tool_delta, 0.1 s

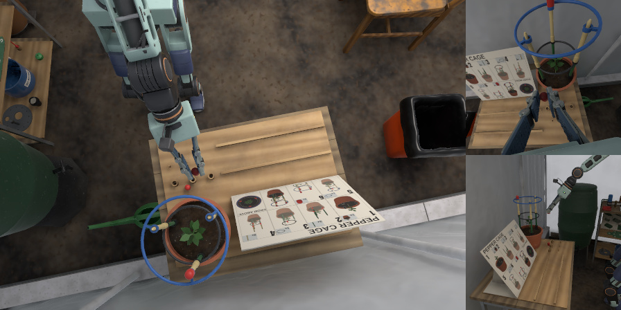R -99 768 93, 20 80 -56, -94 0 -34, 19. Base. Camera 1097, 0 99 17, 100 0 0

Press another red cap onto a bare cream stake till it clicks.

R536523467497500503481
